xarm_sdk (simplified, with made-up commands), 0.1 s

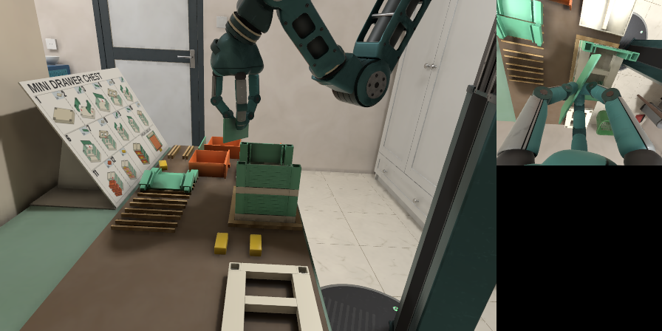R 373 255 207, -5 -6 -100, -100 -6 5, 0, tips 0 -11 152, 5 3 151, -6 3 151. Base. Camera 138 769 345, 35 -86 -38, -92 -40 5
arm.set_servo_cartesian([372.9, 254.6, 206.9, 176.9, -3.4, -86.6])
arm.set_gripper_position(0)
arm.move_thumb(0.0, -10.7, 152.1)
arm.move_index(5.3, 3.1, 151.3)
arm.move_middle(-5.6, 3.2, 150.7)
base.move(0.0, 0.0, 0.0)

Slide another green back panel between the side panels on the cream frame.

arm.set_servo_cartesian([353.0, 242.8, 195.0, 180.0, -12.0, -71.5])
arm.set_gripper_position(167)
arm.move_thumb(0.0, 15.5, 134.8)
arm.move_index(-22.8, -13.4, 125.6)
arm.move_middle(23.0, -13.5, 125.9)
base.move(0.2, 0.0, 0.0)
